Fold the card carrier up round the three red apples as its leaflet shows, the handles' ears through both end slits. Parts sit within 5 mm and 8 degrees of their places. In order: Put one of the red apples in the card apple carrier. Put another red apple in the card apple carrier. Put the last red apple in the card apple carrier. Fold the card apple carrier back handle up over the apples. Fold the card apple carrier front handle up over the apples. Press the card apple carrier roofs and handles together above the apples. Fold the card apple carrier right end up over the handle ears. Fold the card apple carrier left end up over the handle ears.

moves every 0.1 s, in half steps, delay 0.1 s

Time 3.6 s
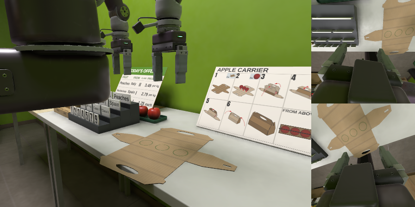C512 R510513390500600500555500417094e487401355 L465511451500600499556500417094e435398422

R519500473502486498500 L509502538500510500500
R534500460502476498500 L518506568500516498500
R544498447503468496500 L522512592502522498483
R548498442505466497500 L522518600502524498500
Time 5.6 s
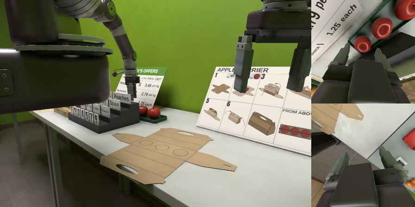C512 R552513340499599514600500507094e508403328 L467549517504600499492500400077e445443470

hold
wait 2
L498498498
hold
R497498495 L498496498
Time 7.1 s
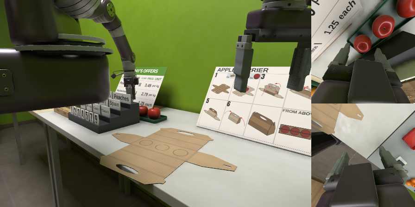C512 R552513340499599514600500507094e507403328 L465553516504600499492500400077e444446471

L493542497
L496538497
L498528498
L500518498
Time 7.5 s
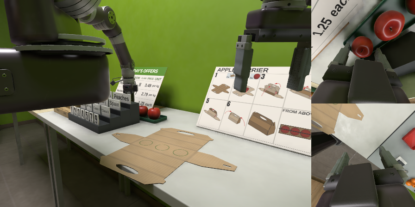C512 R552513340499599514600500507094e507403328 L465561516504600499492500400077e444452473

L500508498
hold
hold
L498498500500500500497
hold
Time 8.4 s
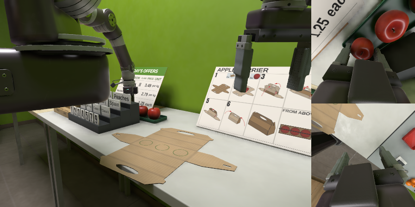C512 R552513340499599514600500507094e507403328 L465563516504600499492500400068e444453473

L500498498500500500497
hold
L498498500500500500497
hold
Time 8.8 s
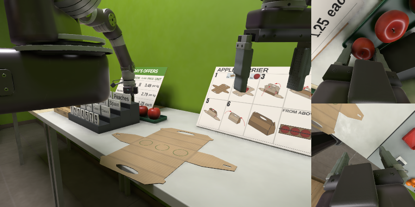C512 R552513340499599514600500507094e507403328 L465563516504600500492500400066e444453473

L498498498500500500497
L500498498500500500497
L500498498500500500497
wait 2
L500482500500500500497
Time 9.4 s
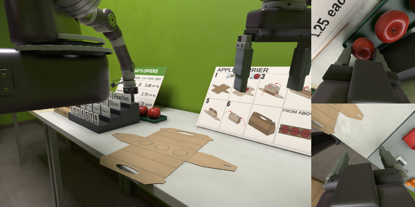C512 R552513340499599514600500507094e507403328 L465563516503600500492500400064e445454473

L500462500
L504442499
L511430496
L534434484
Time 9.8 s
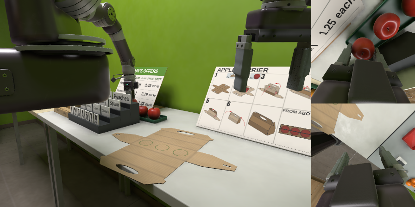C512 R552513340499599514600500507094e507403328 L466552516504600500492500400064e444445471

L557444470
L572456454
L578464441
L576472431
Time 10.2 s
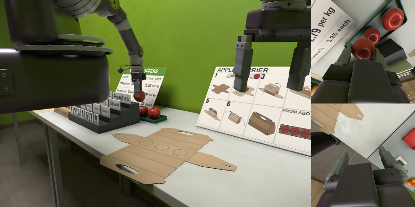C512 R552513340499599514600500507094e507403328 L481542507503600500492500400064e452437463

L571478424
L562484416
L556490409
L549498403498500498500
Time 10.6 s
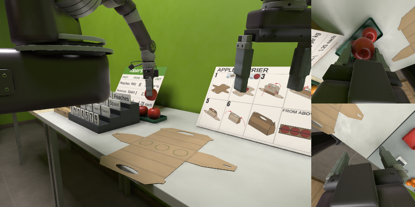C512 R552513340499599514600500507094e507403328 L496539489503600500492501400064e461432453

L543502402
L537508399
L531510398
L525514397
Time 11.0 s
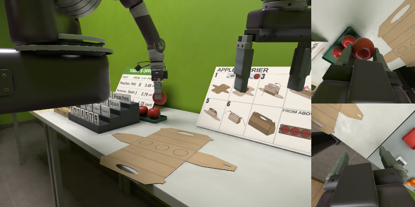C512 R552513339499599514600500507094e507403328 L505541468503600500492501400064e468428442

L521516396
L519520396
L518520395
L516522395
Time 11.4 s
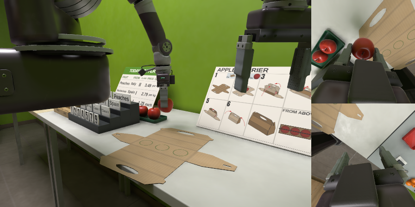C512 R552513339499599514600500507094e507403328 L510545445503600501492501400064e474428429

L513522397
L511524396
L511524396
L513524397
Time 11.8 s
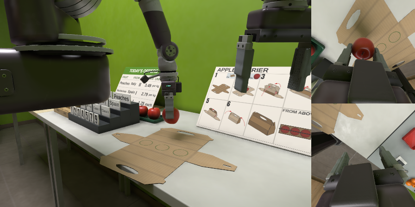C512 R552513339499599514600500507094e507403328 L513550425503600501492501400064e478430419

L515524397
L515522397
L517520399
L513516419
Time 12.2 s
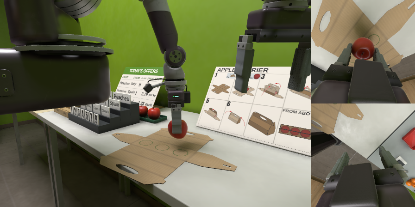C512 R552513339499599514600500507094e507403328 L517556400503600501492501400064e483436400

L510510447
L505504472
L500502490
hold
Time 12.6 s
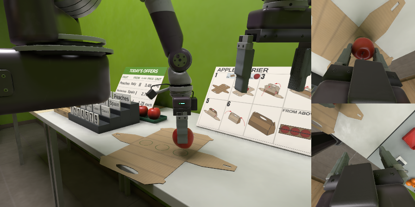C512 R552513339499599514600500507094e507403328 L519557392503600500492501400064e484438395

hold
hold
hold
hold
L497496504
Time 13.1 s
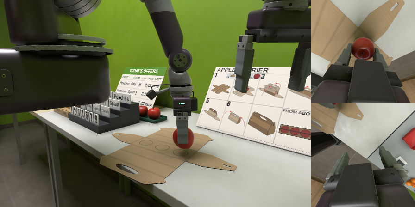C512 R552513339499599514600500507094e507403328 L519557392503600500492500400064e484438395

hold
hold
hold
L493506507
L489512514
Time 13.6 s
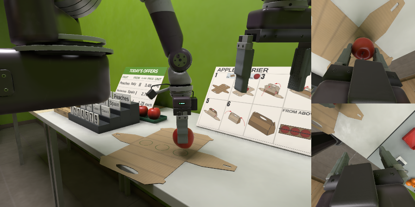C512 R552513339499599514600500507094e507403328 L519557393504600500492500400064e484439396

L489518516
L490520512
L495516507
L498510502
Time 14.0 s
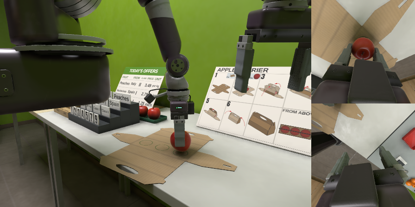C512 R552513339499599514600500507094e507403328 L517561395503600500492500400064e485441398

hold
L498500502500500500520
L498498502
hold
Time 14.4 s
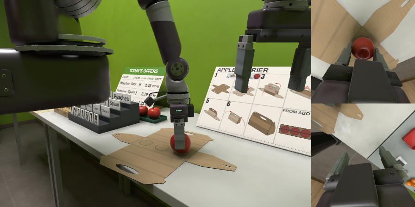C512 R552513339499599514600500507094e507403328 L517563396503600500492500400084e486442398

hold
hold
hold
L492478509
L488458522
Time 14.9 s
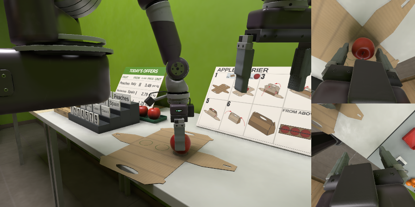C512 R552513339499599514600500507094e507403328 L517561396503600500492500400084e485441398

L485446548498500498500
L482446576
L480456596
L481466604502500500497
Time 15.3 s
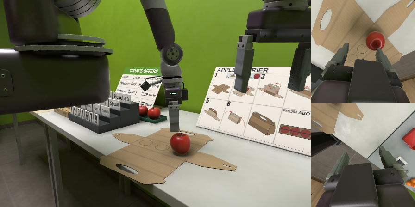C512 R552513339499599514600500507094e507403328 L514550411505600499492499400084e480430409

L482474608
L480480608502500500497
L478484608
L477488610
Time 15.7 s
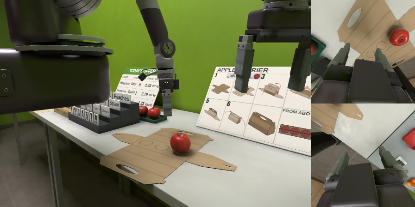C512 R552513339499599514600500507094e507403328 L510546435505600499492499400078e474427424

L475490611502500498500
L475492611
L472494609
L470496608
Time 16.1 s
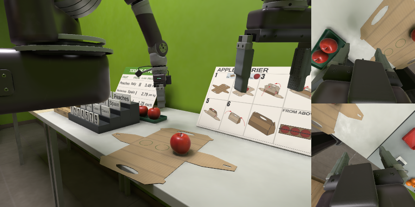C512 R552513339499599514600500507094e507403328 L505544456506600499491499400078e470428435

L470498608
L466500608
L460504604
L455506601502498498500
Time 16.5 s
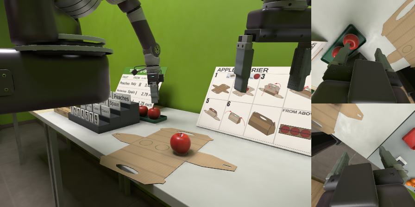C512 R552513339499599514600500507094e507403328 L497544482506600499491499400078e462433451

L444510595
L436514584
L442514558
L453512534
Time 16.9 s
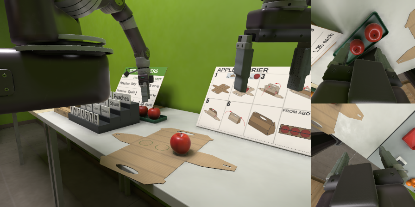C512 R552513340499599514600500507094e507403328 L485547500507600499492499400078e454438461

L473506515
L489500504
hold
hold
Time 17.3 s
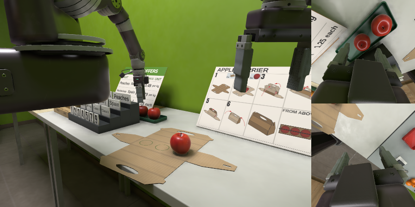C512 R552513340499599514600500507094e507403328 L481548502507600499492500400078e452439463

hold
hold
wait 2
L501498496
hold
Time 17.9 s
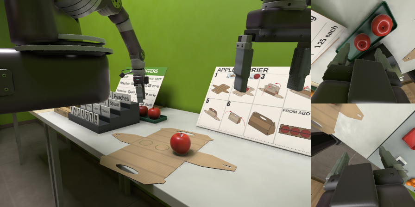C512 R552513340499599514600500507094e507403328 L481548502507600500492500400078e452439463

hold
hold
L496510499
L496522501
L498532502
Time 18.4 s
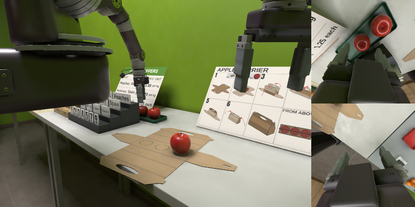C512 R552513340499599514600500507094e507403328 L481550501507600499492500400078e453441463

L498540500
L498540500
L498536500
L498528498
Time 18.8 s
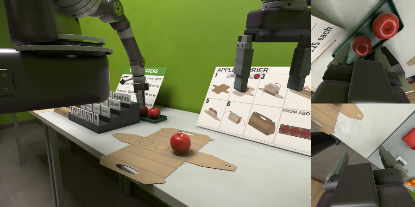C512 R552513340499599514600500507094e507403328 L481559502506600499492500400078e454448465

L498518498500500498500
hold
hold
hold
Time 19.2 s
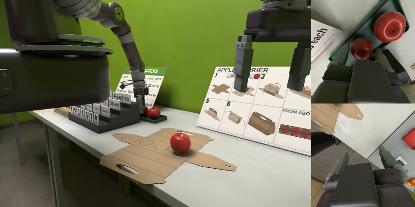C512 R552513340499599514600500507094e507403328 L481563502507600499492500400078e454450466

L498498498500500500497
hold
L500500500500500500497
L500500500500500500497
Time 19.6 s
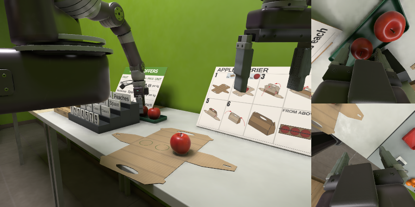C512 R552513340499599514600500507094e507403328 L481563502507600499492500400074e454450466

L498498500500500500497
L498498498500500500497
L498498498500500500497
L498498498500500500497
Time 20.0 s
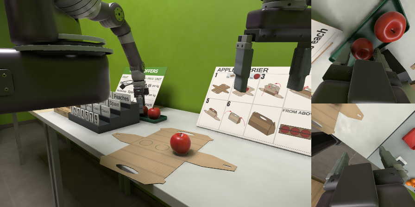C512 R552513340499599514600500507094e507403328 L481563502507600499492500400068e454450466

L498498500500500500497
L498498500500500500497
L498498498502500500497
L498498498502500500497
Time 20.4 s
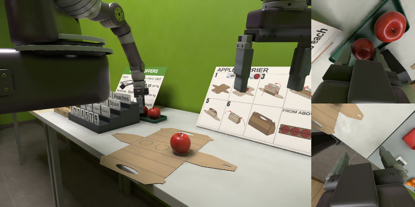C512 R552513340499599514600500507094e507403328 L481563502507600499492500400065e454450466

L498498498500500500497
L500498500500500500497
L500498500
L498498498500500498497
L498498498
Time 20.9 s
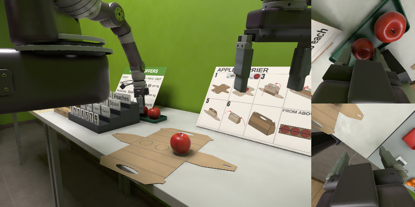C512 R552513340499599514600500507094e507403328 L481563502507600500492500400064e454450466

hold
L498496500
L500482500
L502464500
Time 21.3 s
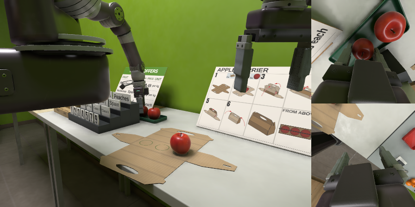C512 R552513340499599514600500507094e507403328 L481562502507600499492500400064e454449466

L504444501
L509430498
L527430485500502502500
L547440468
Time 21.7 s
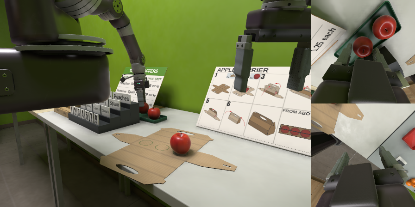C512 R552513340499599514600500507094e507403328 L483550502508600500492501400066e454439462

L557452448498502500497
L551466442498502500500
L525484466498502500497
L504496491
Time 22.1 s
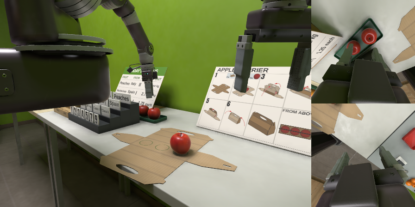C512 R552513339499599514600500507094e507403328 L494541492507600500490501400056e459433455

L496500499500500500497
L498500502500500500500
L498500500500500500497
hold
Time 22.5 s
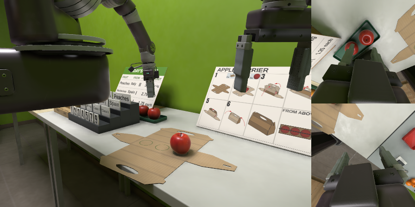C512 R552513340499599514600500507094e507403328 L494541492507600500490500400053e459433455

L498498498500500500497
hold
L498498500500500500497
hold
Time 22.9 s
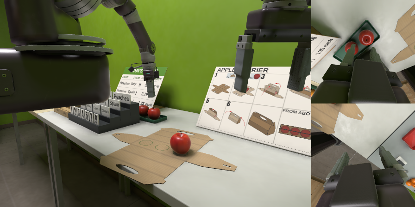C512 R552513339499599514600500507094e507403328 L494541492507600500490500400044e459433455

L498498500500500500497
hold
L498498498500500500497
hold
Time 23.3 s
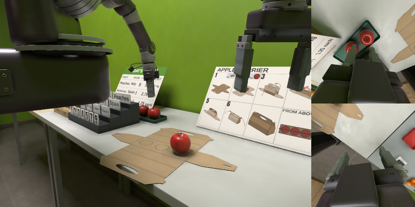C512 R552513340499599514600500507094e507403328 L494541492507600499490500400038e459433455

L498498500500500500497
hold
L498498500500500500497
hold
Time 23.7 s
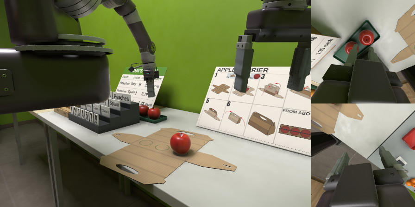C512 R552513340499599514600500507094e507403328 L494541492506600499490500400032e459433455

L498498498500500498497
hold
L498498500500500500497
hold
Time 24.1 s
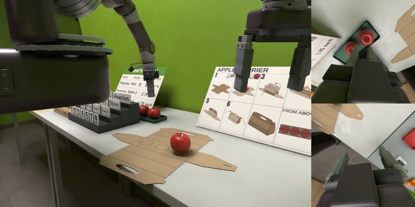C512 R552513340499599514600500507094e507403328 L494541492507600499490500400026e459433455

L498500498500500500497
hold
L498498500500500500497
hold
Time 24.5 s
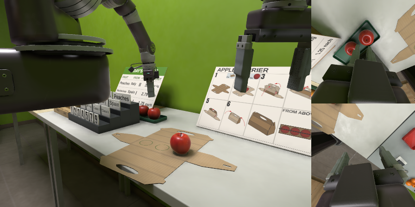C512 R552513340499599514600500507094e507403328 L494541492507600499490500400020e459433455

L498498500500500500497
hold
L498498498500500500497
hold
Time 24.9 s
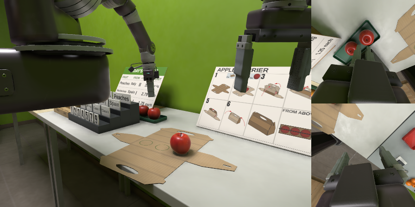C512 R552513340499599514600500507094e507403328 L494541492507600499490500400014e459433455

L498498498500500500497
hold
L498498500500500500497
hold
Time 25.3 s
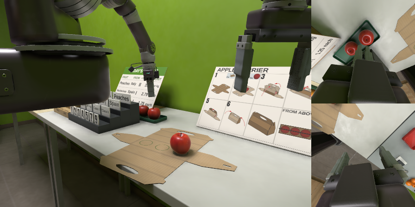C512 R552513340499599514600500507094e507403328 L494541492507600499490500400005e459433455

L496500501500500500540
L490504508500500498540
L480510519500500498540
L470516529500498500532
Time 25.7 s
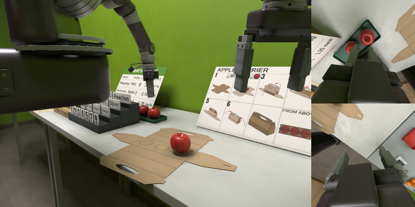C512 R552513339499599514600500507094e507403328 L493542493507600499490500400057e458435457

L462520538
L460524539
L465520534
L473514523502498500500
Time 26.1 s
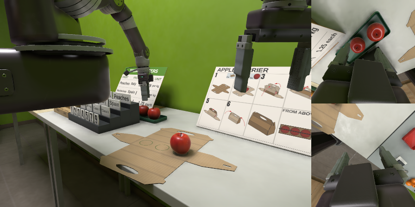C512 R552513340499599514600500507094e507403328 L486546500507600499491499400077e455438461

L483508515
hold
L498498502
hold
